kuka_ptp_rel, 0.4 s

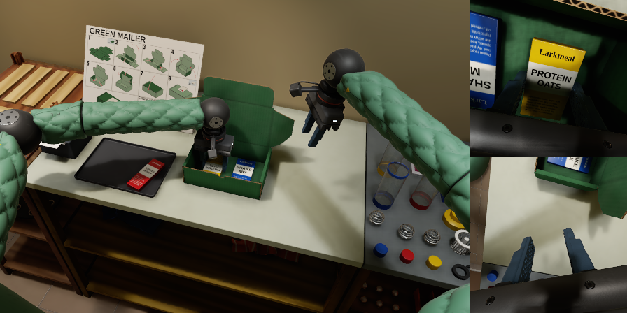R joints 123 44 -109 92 -59 87 -75, 812 -235 242, -1 18 -98, 87 48 8, 40. L joints 97 28 -95 91 96 -88 66, 831 32 20, 0 0 -100, -5 100 0, 56. Torso joints 460. Base. Camera 44 -240 896, 68 18 -71, 29 -96 4

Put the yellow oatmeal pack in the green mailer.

R: PTP_REL {A1 -0.06, A2 0.03, A3 -0.04, A4 0.07, A5 -0.06, A6 -0.10, A7 0.01}
L: PTP_REL {A1 0.73, A2 -0.07, A3 -0.53, A4 -0.04, A5 0.67, A6 0.12, A7 -0.07}
L: GRIP(69.0)
SET_torso({t1 1.4})
